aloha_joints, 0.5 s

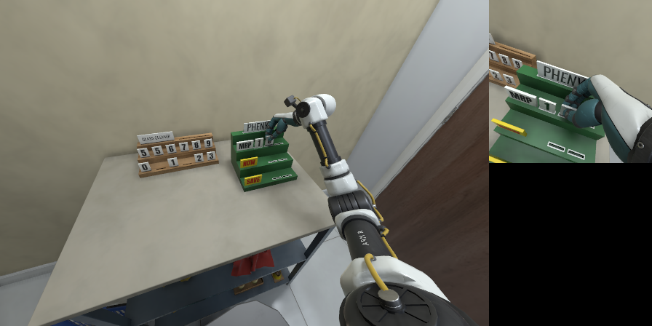R joints 45 48 93 61 -86 25, 581 -428 154, 12 41 -90, 98 -18 5, 0, tips 15 40 124, 23 54 125, 6 54 126, -10 43 56, -22 42 51. Torso joints 266. Base. Head -28 35. Camera 120 -47 513, 66 -38 -65, -47 -88 5
[0.791, 0.845, 1.630, 1.058, -1.508, 0.439, 0.00, 0.015, 0.040, 0.124, 0.023, 0.054, 0.125, 0.006, 0.054, 0.126, -0.010, 0.043, 0.056, -0.022, 0.042, 0.051, 0.266, 0.000, 0.000, 0.000, -0.492, 0.615]

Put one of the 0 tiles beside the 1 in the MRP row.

[0.773, 0.844, 1.628, 1.057, -1.488, 0.433, 0.00, 0.016, 0.054, 0.119, 0.022, 0.046, 0.122, 0.005, 0.046, 0.121, -0.011, 0.043, 0.056, -0.021, 0.041, 0.051, 0.266, 0.000, 0.000, 0.000, -0.492, 0.615]
